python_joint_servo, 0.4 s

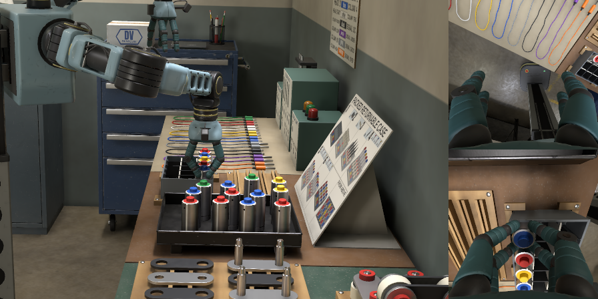R joints 73 80 -89 121 -101 78 68, 384 -319 81, 0 0 -100, -90 43 0, 11, tips 19 -12 131, 19 15 130, -19 14 131, -19 -14 131. L joints 124 41 -104 96 -64 97 -37, 465 173 337, 0 0 -100, 0 -100 0, 112, tips 19 66 131, 19 -66 131, -19 -66 131, -19 66 131. Torso joints 702. Base. Camera -364 -1911 603, 43 86 -26, 90 -44 3
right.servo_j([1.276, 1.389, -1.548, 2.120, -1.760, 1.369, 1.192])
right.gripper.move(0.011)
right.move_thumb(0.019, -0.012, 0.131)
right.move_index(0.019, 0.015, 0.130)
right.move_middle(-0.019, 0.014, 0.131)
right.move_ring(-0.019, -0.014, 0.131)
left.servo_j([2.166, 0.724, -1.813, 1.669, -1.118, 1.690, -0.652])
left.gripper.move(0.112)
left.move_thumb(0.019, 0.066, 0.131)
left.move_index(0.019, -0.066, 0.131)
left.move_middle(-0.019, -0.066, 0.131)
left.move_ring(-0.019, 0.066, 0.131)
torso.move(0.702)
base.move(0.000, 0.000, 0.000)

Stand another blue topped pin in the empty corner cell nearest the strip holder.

right.servo_j([1.307, 1.405, -1.516, 2.139, -1.720, 1.419, 1.186])
right.gripper.move(0.026)
right.move_thumb(0.019, -0.022, 0.131)
right.move_index(0.019, 0.024, 0.130)
right.move_middle(-0.019, 0.023, 0.131)
right.move_ring(-0.019, -0.022, 0.131)
